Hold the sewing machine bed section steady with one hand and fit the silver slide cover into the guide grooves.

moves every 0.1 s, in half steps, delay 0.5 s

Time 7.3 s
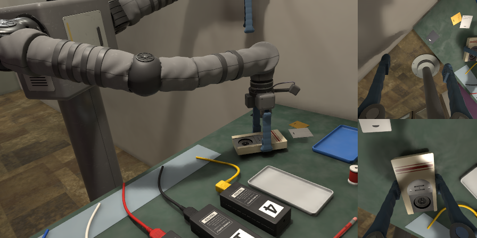C524 R546616451498600499501499400079e471542419 L559543536500600500482500402124e506496599

R478500490501568503500e486510472 L540586384497494488479
R482504492500552500500e487512476 L546588389497494488500
R485510493500536500500e490510482 L549592393497494488479
R493514497e493508490 L555594398498494486500
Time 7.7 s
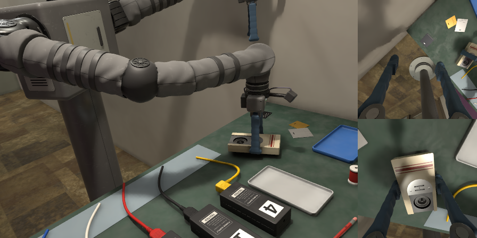C524 R543616449499600500460500408079e469543412 L561550525503600500484501401088e511498592

R496516498e496506498 L558598401498494486492
R498512499500502500500e499506502 L562600407497494483500
Re500502500 L564604413497496483500
R500500500 L565606415497496483500
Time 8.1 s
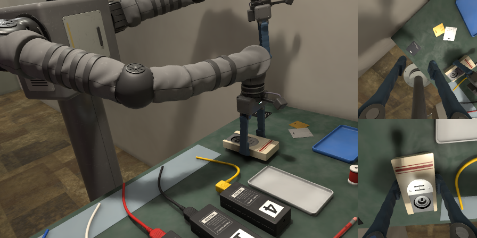C524 R539616447498600501428500431079e466545407 L567564506508600500487501401053e518504576

L562608416497496483500
L557604423497494483500
L549596432497496483500
L538574449498496486500
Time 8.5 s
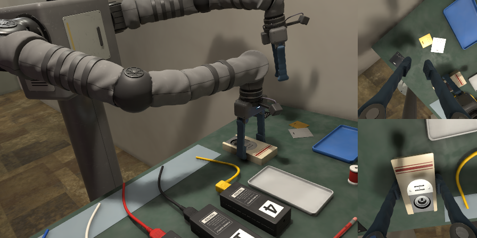C524 R538619447498600501423500436079e466546406 L577581489515599500491501400030e522513559

L527552466499498488500
L516528483
hold
hold
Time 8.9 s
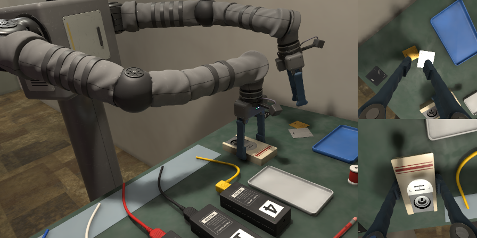C524 R538619447498600501423499437079e466546406 L587598475523597499493501400030e521525541

hold
hold
L510512498
L518526495
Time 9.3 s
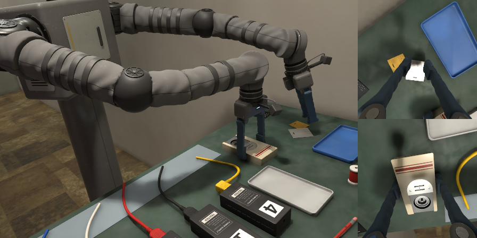C524 R538619447498600501423499437079e466546406 L592609468528596499495500400030e519531530

L526542492
L526546490
L520546496
L508538497499502497500
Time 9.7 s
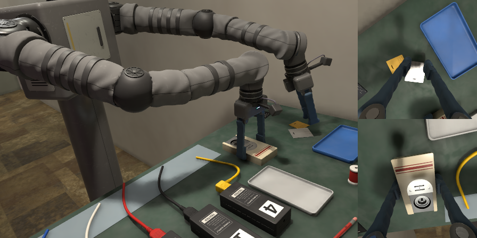C524 R538619447498600501423500437079e466546406 L592609467529596499495500400030e519532530

L494524499501504498500
L478512499501506498500
L466504498500512500500
L454504499500518500500e525490580
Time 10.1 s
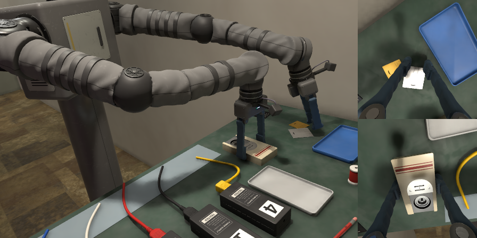C524 R538619447498600501423499437079e466546406 L596615467529596499495500400030e516535521

L450504499500522500500
L444504498500524500500
L440504501499526502500
L437504504499530502500
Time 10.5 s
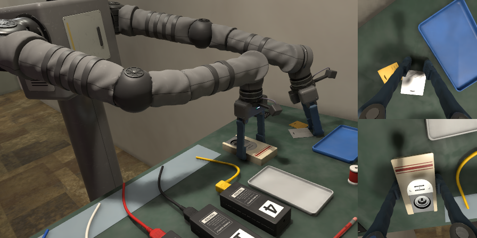C524 R538619447498600501423500437079e466546406 L596619466530596498494500400029e514538520

L431504506501532503500
L428504509501534503500
L428504513501534503500
L428504518501534503500
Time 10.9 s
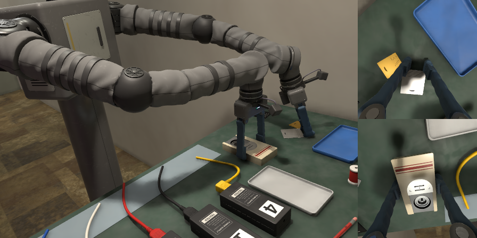C524 R538619447498600501423500437079e466546406 L589619466530595495484500401029e518536533

L428504522500534500500
L429504525500534500500
L432504528500534500500e498494563
L433504531501534503500
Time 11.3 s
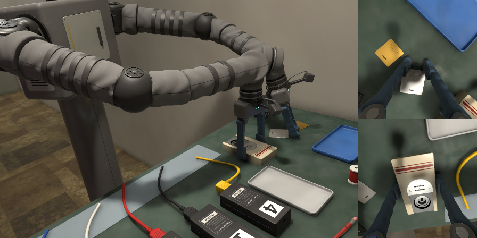C524 R538619447498600501423500437079e466546406 L577619467529595490465500406029e520536544

L436504534501534503500
L440504536501534503500
L449504534502530501500
L459504527502524501500
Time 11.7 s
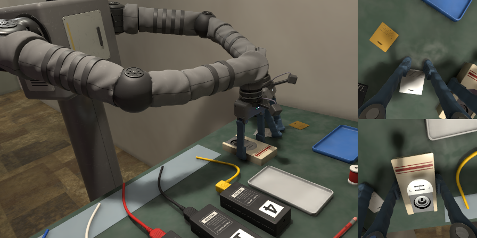C524 R538619447498600501423499437079e466546406 L565619470526595484448500415029e520536556

L476504518
hold
hold
L499504502
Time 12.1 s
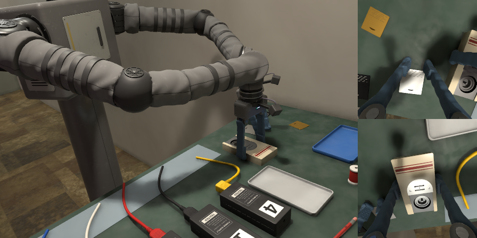C524 R538619447498600501423500437079e466546406 L554619475522595479432500427029e519535566

hold
hold
L509504504
L514504508
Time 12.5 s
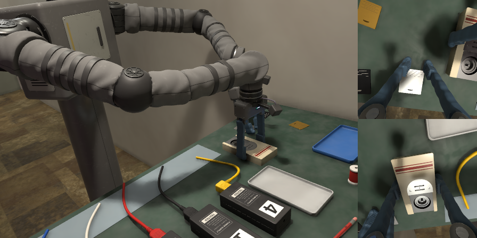C524 R538619447498600501423500437079e466546406 L549619479520595477425500434029e518535572

L508504517
L495504526500500500500
L479504537
L467504544
L461504546
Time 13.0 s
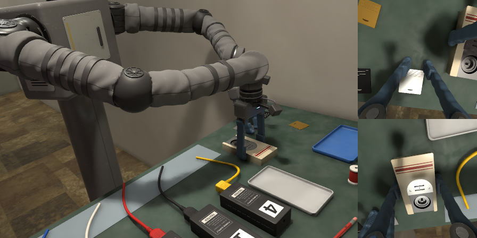C524 R538619447498600501423500437079e466546406 L548620479520595478425500434029e518534572

L461504546
L467504542
L471502535
L483494523
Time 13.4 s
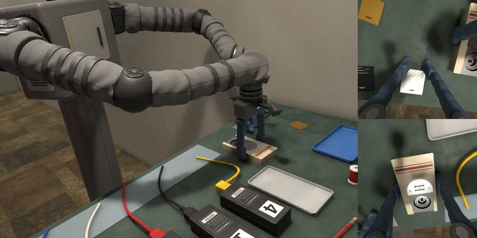C524 R538619447498600501423500437079e466546406 L549619481520595477425500434029e517534575

L492488512502500501506
L494486508
L489488515505500504522
L472494531509498509500
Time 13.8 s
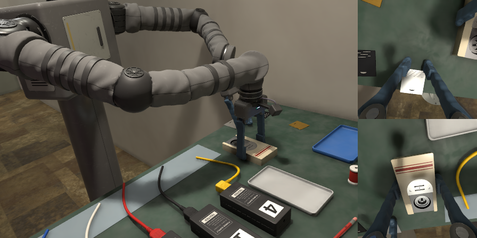C524 R538619447499600501423500437079e466546406 L541620490520595477424500434029e515534583

L459496547514498513518
L450498556516498514500
L449496558516500514508
L458498549514500513500
